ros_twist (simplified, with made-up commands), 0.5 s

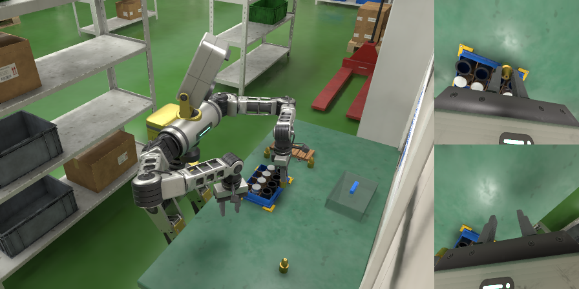R 341 -200 142, 0 0 -100, -65 -76 0, 44. L 431 97 125, 15 2 -99, 16 -99 0, 21. Base. Camera 758 -1018 1059, -41 71 -57, 86 51 1

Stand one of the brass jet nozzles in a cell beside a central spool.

right_twist: {linear: {x: 0.000, y: 0.000, z: 0.000}, angular: {x: 0.00, y: 0.00, z: 0.00}}
right_gripper: {position: 0.044}
left_twist: {linear: {x: -0.208, y: 0.010, z: -0.003}, angular: {x: 0.00, y: 0.00, z: 0.00}}
left_gripper: {position: 0.000}
cmd_vel: {linear: {x: 0.000, y: 0.000}, angular: {z: 0.000}}
